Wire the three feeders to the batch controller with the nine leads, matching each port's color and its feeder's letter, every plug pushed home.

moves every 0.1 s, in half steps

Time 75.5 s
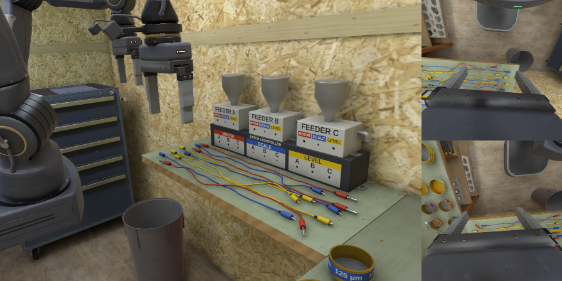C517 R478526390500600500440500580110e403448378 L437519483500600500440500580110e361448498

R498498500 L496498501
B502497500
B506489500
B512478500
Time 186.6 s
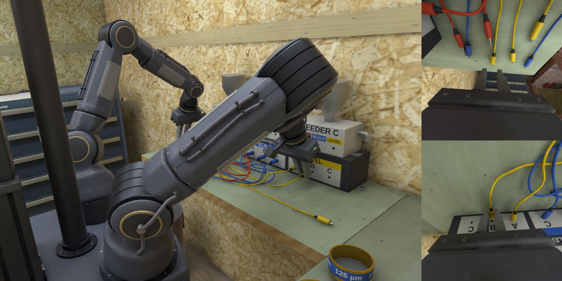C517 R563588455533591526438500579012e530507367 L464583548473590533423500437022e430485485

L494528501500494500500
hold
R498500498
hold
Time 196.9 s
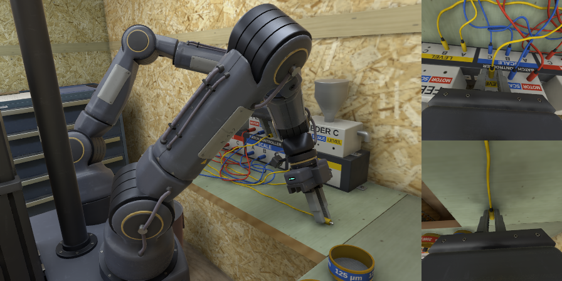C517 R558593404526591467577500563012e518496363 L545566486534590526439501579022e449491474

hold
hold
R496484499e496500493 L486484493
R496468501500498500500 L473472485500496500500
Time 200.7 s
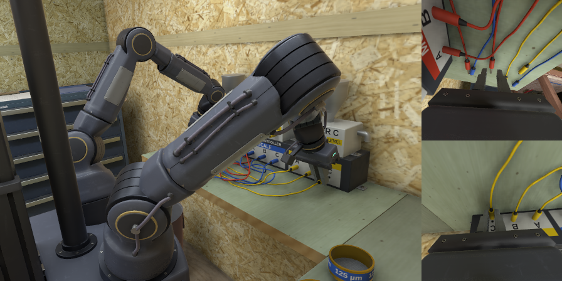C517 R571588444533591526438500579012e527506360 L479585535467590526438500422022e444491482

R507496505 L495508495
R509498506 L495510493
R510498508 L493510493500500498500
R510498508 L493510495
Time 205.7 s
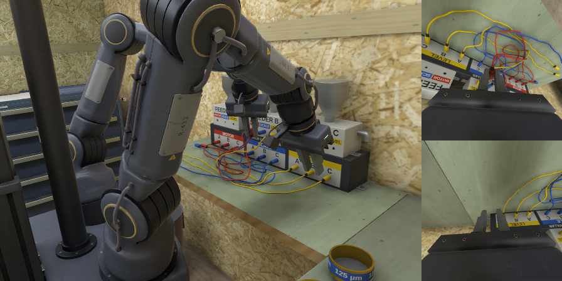C517 R556568418534590526439500579022e492485346 L527559465517591538409500541012e442485458

R478486472 L558512423500542498500
R478486470 L561518429500542500500
R480486469 L568520452500542500500
R480486471 L573520479500540498500
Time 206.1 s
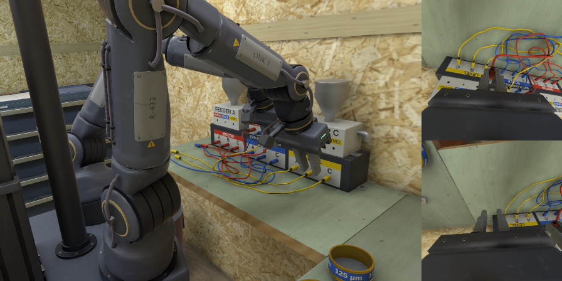C517 R552566412533591526439500579022e477479354 L541563453528591531426500567012e450489455

R480486471 L571518506500536498500
R480484471 L556514526500530498500
R480484473 L543510530500518498500
R481486475 L532506528500508498500
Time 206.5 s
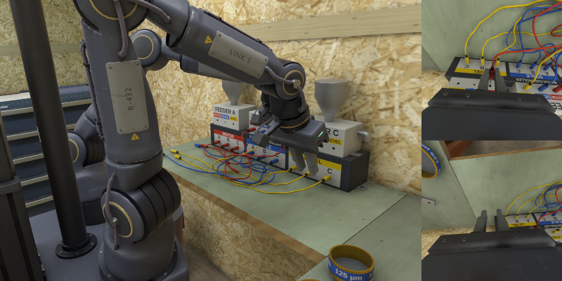C517 R549563406533590526439499579022e466476360 L553566457533591526439500579012e457495459

R487492484 L517502515
hold
L498498500
hold
hold
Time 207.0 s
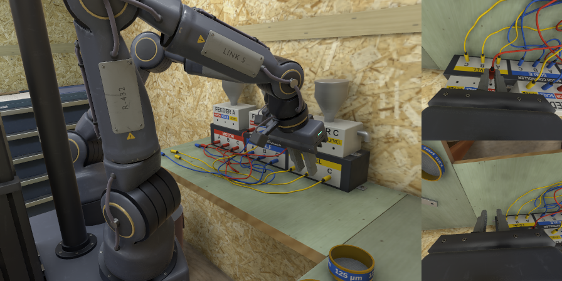C517 R548562405533591526439499579022e463476361 L554566458534591526439500579012e459497460

L499498504
L501496506
L506496509498500500500
L508496509
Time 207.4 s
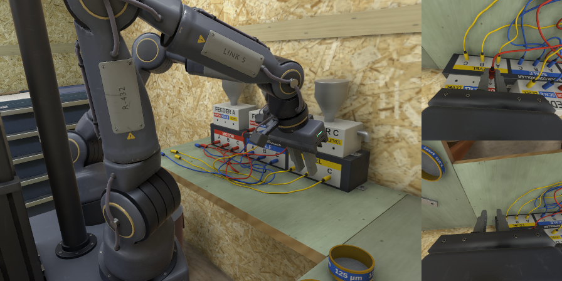C517 R548562405533591526439499579022e463476361 L555566460533591525439501579012e460497460

L508498509
L505498507
L503498504
hold
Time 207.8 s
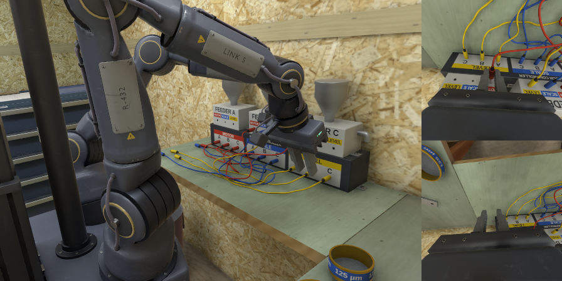C517 R548562405533591526439499579022e463476361 L557566461533591525439501579012e461499461

hold
L498496500
L500496502
L508496509
L515496515502500498500
L520496518
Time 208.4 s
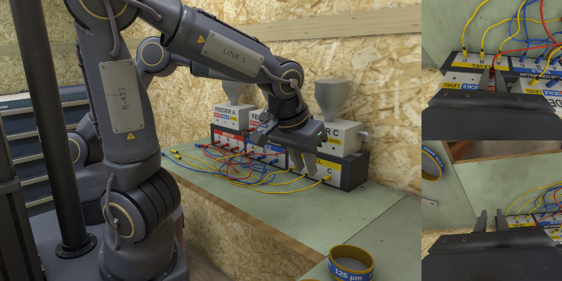C517 R548562405533591526439499579022e463476361 L558566462533591525439501579012e463500461

L520494518
L522494520503500495500
L522494520
L520494517505500493500
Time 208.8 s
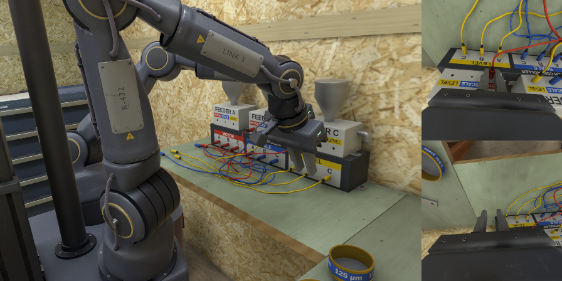C517 R547562405533591526439499579022e463476361 L561566464532592524439500579012e465503461

L513494512
L505496505
L501496504503500495510
R498498500 L500496502
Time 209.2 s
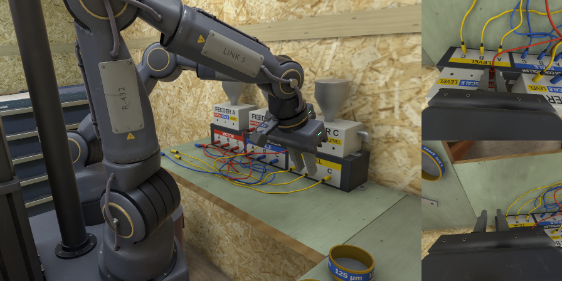C517 R548562405533591526439499579022e463476361 L561566464532592524439500579012e466503461

hold
hold
hold
hold
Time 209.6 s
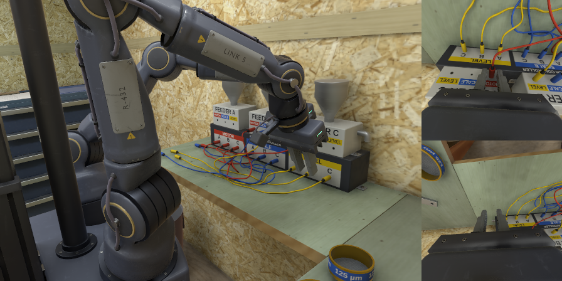C517 R548562405533591526439499579022e463476361 L562566465533591526438500579022e465503461

hold
L486486493
L469472488
L437464492500498498500
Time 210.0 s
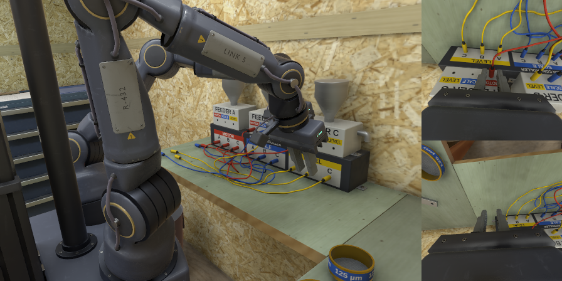C517 R548562405533591526439499579022e463476361 L559563463533591526439500579022e463500461

R495498503e499498506 L407470506500494500500
R485500515500496500500e496498509 L390478520500486500500
R472502532500492498500e491500508 L384486533500480500500
R452504558500488498500 L389494546498476500500
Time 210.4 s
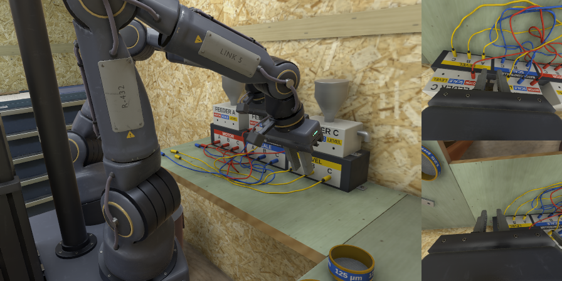C517 R545563408533591527437500577022e462476362 L539559466532590529432501573022e445487464

R436504580500482500500 L395496557498472502500
R426506592500474500500 L401500568500468502500
R423508595500468500500e513500495 L405502576500468502500
R423508595500464500500e526500497 L406504580500468500500
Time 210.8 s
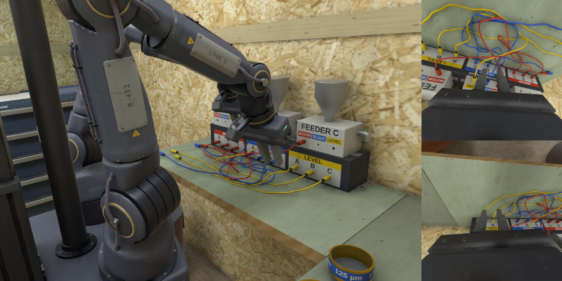C517 R531564426528591532425500566022e461476362 L519559480525591534418501558022e430481468

R425508594500464500500e535500501 L408504579500468500500
R423506595502462500500e530498518 L408504579500468500500
R421506595502462500500e514496540 L410504579500468502500
R421506595500462502500e501496559 L408502581500468502500
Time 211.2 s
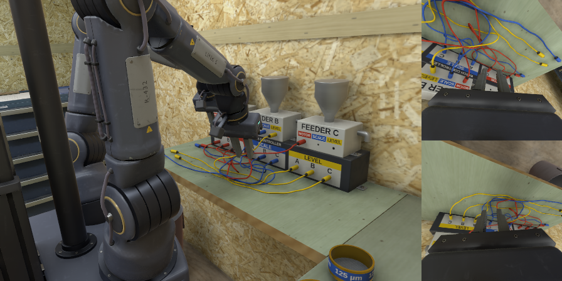C517 R516566445519590538410501544022e466475366 L500560496517591539408501538022e417478473

R421508595500464502500e495498568 L408504579500468502500
R421508597500462500500e494500571 L406504580500468500500
R421508595502462500500 L407504577502468500500
R423508593502462502500 L409502577502470500500
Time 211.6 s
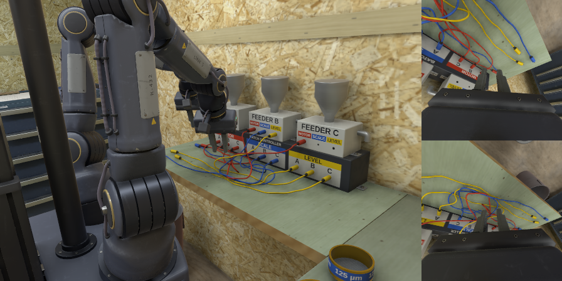C517 R500568465509591541402501519022e464475381 L482561513508591542401501517022e406478476

R423506593502464502500e469510582 L409502577500470502500
R423506595500464500500e452518589 L409504577500468502500
R421506597502462500500e445524590 L407504577500468500500
R423508593502462500500e448532586 L409504577500468500500
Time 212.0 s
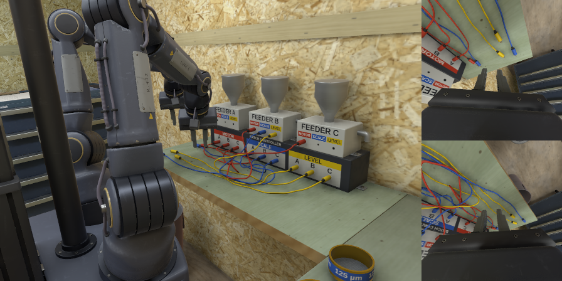C517 R484570484498591542400500494022e456479398 L463562529498591542400501495022e397479478

R423506593502462500500e446538586 L409502577500468500500
R425506592502462500500e445546584 L411502575502468502500
R425506594502462502500e445554584 L409502577502468502500
R424508590502464502500e449562581 L411504575500470500500
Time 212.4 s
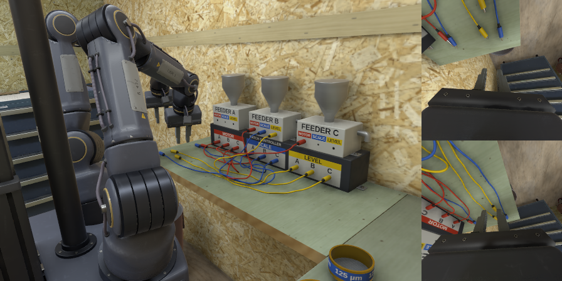C517 R468572504487591540405500468022e445488415 L445563545489591541404500472022e393479479

R424508588500464500500e462564577 L410502573500470500500
R422508591502464500500e484562573 L408502573502470500500
R428512588502468500500 L410502573502472502500
R436530578502474500500 L414502572500478502500
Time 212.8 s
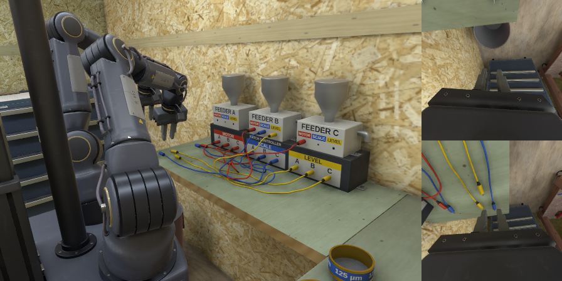C517 R453574522478591535416501445022e440501430 L426564561481591537412501453022e395480481

R446548566500480502500 L420502569500484500500
R465554542500488502500 L434502556502488500500
R487546517502494500500 L454500538
R498524500 L479498516
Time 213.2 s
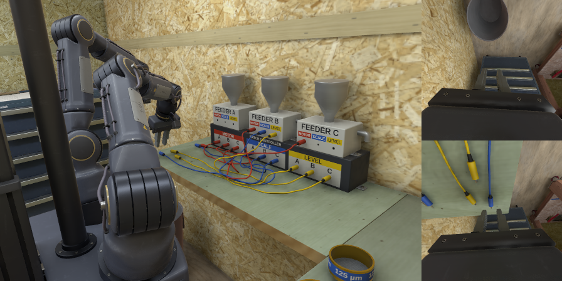C517 R445584532474591532422500437022e441511439 L412565573477591536416501445022e399481485

R501510496
L500498498
hold
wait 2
L501498496
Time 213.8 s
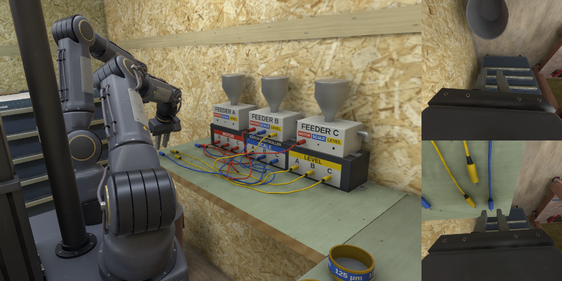C517 R445586532474591533423501437022e440511440 L411565574477590536416501445022e399481485

R501496496 L503498493
hold
R501498496
hold
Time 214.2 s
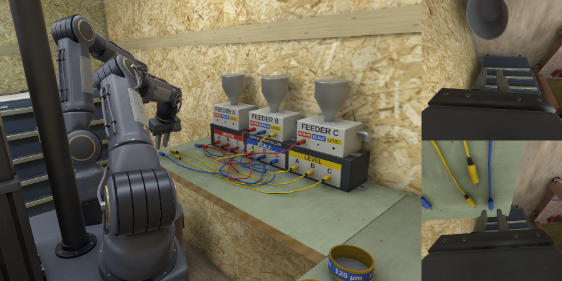C517 R445586532474591533423501437022e440511439 L412565573477590536416501445022e399481485

hold
R500506498 L500496498
R502512498500502502500
R502518498500504502500
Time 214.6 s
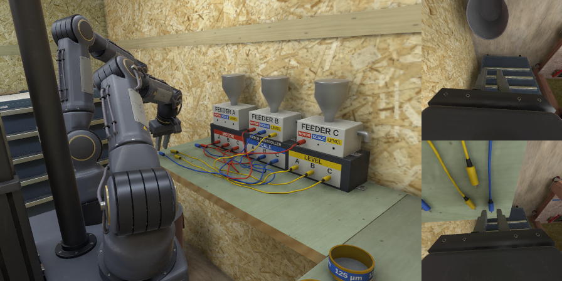C517 R446587532474591533422500437022e441511440 L412565574477590536416501445022e399481485

R502518498500506502500
R500518498
R500518498500504500500
R500518498
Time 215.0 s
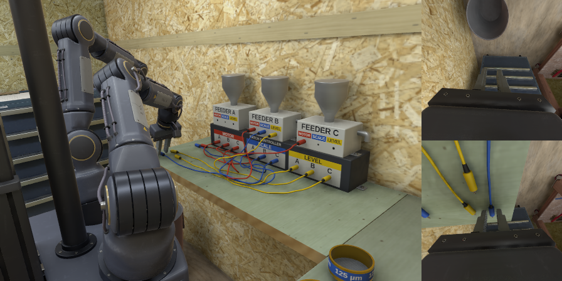C517 R446591532474590534420500440022e440512440 L412565574477590536416501445022e399481485

R499518496
hold
R500502498
hold
R500502498500500500478
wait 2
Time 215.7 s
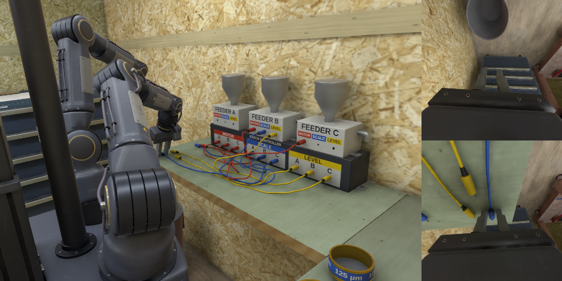C517 R446593532474590534420500440022e440513441 L412565573477590536416501445022e399481485

hold
hold
hold
hold
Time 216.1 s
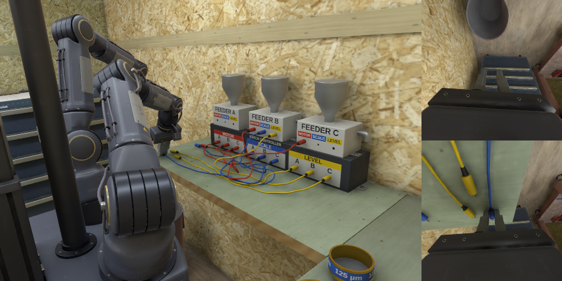C517 R446593532474590534420500440012e440513441 L412565574477590536416501445022e399481485

hold
R499482496 L515500495
R504460491 L529502492498498498500
R520430480500504500500 L540504488
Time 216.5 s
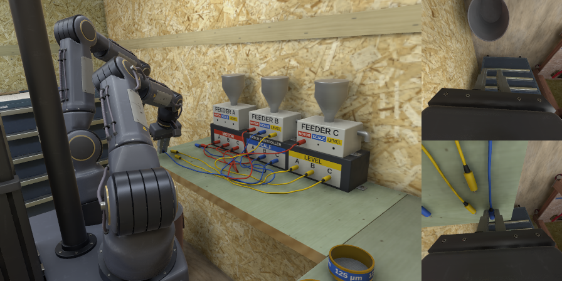C517 R446588531474590534420500440012e440512440 L416565573477591535417500445022e401481485

R538416464500510500500 L542504488495500497500
R555416448500516500500 L544506487495502497500
R569430435500522500500 L544506487493500495500
R577450428500528500500 L546506487493500495500
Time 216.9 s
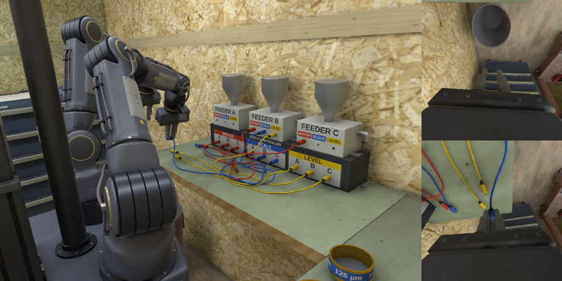C517 R458573520479590538413500451012e441500430 L425567571480593531417500445022e405481487

R584468422498534500500 L544504487493500495500
R586480422498536498500e508458449 L542506488493502495500
R586484420498534498500e509462451 L545506489493502493500
R588484419500536498500 L545506489491500494500
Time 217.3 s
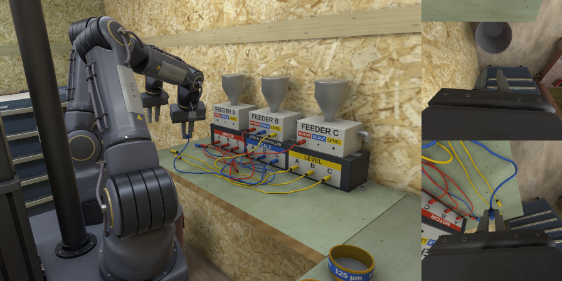C517 R476569504488591541404500474012e442491419 L434569569483595526416500446022e409482489

R590484419500536500500 L544504487491500496500
R588486419500536500500 L544506487493500495500
R588486419500534500500 L544504487493500495500
R588486417500536498500 L542504488493500493500
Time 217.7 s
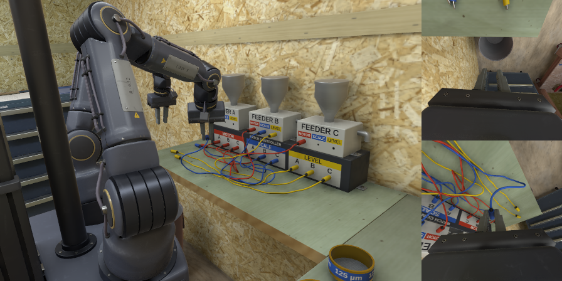C517 R494566488499590543400499499012e444485410 L443570567486597520416500445022e414484491

R588484419498536498500 L544504487493502493500
R588484417498536500500 L542506488493502495500
R588486419500534500500 L545506489493500495500
R588486419500534498500 L544506487493500495500
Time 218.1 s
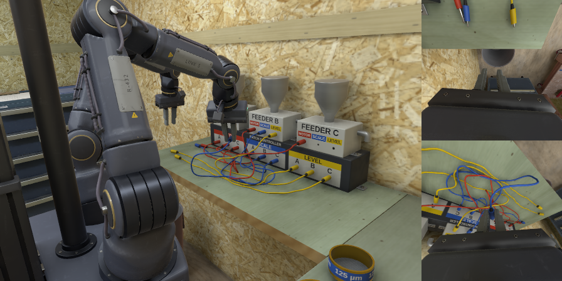C517 R512563472509590542403499524012e447482405 L452572565490598515416500446022e419486493

R586486418500536498500 L544504487491500496500
R589484415500536500500 L544504487491500494500
R588486417500536500500e519498504 L544504487493500493500
R588488417498536500500e523502512 L542506488493500495500
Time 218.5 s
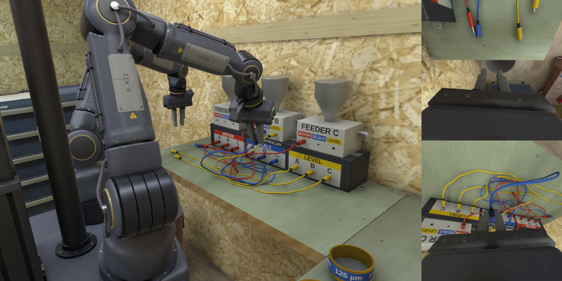C517 R531560455520591538412499548012e451481403 L462573562494599509416500446022e423488495

R586494420498534500500e528502517 L542508488493502495500
R590502431500534500500 L540512488493502495500
R595512446500536498500 L541514490493500493500
R586518481500534498500 L540520488493500495500
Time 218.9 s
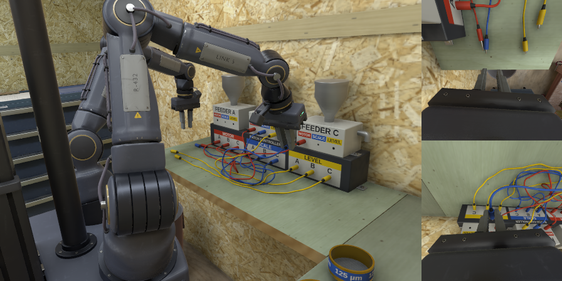C517 R549562442528591531427500568012e459482408 L470576560497600504416500446022e428491498

R570518515500530498500 L537524491493500495500
R555514532500522500500 L527530491493500497500
R547512533500516500500 L517534495495500497500
R540510529500510500500 L511536496
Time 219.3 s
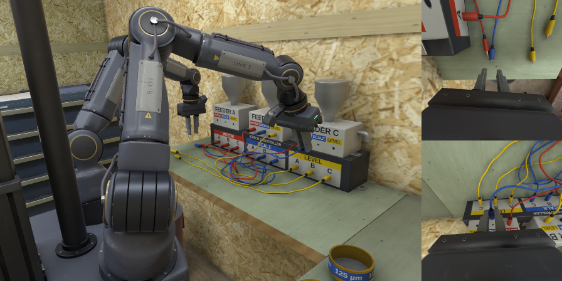C517 R561565449532591526438500578012e467488419 L476583559499600500415499447022e432495500

R531508524 L505534497500500498500
R517504513 L499520496
hold
R500498498
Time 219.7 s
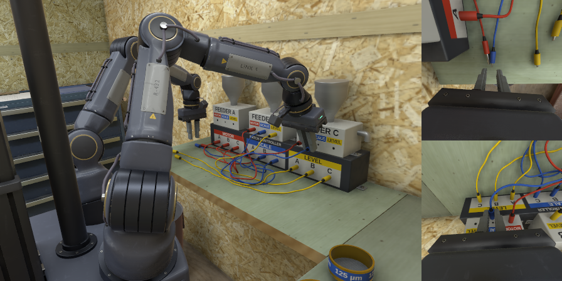C517 R564566451533591526438500579012e471491423 L476586559500600500416500446022e433496501

hold
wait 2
L500498500
L498498500
hold
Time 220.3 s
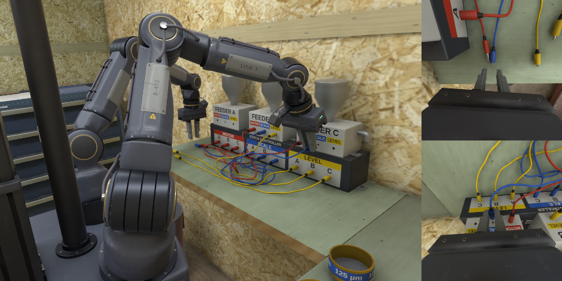C517 R564566451533591526438500579012e471490423 L476586559500600500416499446022e433496502

hold
hold
R502498502502502498500 L500504498500500500491
R505496503 L498508498
R507496505 L497512496500498500500
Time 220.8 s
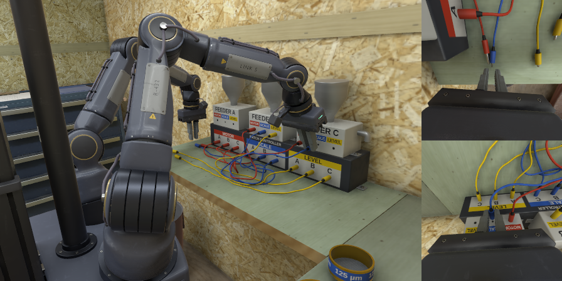C517 R565566452534590526439500579012e471491423 L475588559500600500416499446013e433496502

R509496506502500500500 L497512496
R509498506 L500514498502496498500
R509498506 L498512498502496498500
R512498510 L498512498500496500500
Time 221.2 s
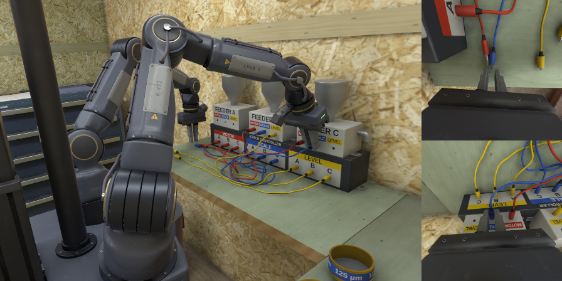C517 R567566453534590526439500579012e473491424 L475591559501600500417501444013e433497502

R517498513502500498500 L500512498
R516498511 L500516498
R514496509503500495500 L500516498
L500512498
